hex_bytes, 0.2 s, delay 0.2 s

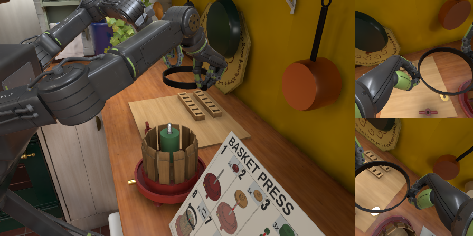R 76 311 721, -9 99 14, 87 1 50, 9, tips 15 34 124, 23 58 126, 7 58 126, -10 43 56, -22 42 51. L -17 316 885, 17 94 -31, -87 0 -49, 9, tips 15 -36 124, 24 -59 126, 6 -60 125, -10 -43 56, -22 -42 51. Base. Camera 1502, 0 51 86, 100 1 0

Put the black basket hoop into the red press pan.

8118027FF800800800FFF8008008008008008008008008008008008008008008008017F87FA81380A7FDFFF800800800800800800800800800800800800800800800800800800
